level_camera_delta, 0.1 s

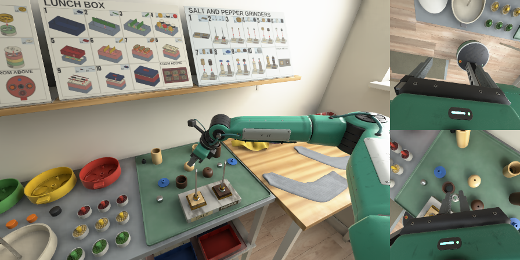R -12 442 506, -46 87 19, 38 0 92, 20. L -459 232 28, 0 100 0, 93 0 37, 110. Base. Head -22 30. Camera 568, 0 50 86, 100 0 0

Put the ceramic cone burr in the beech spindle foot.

R506454456499516500480 L500500500500500500500 B500500500 E500500
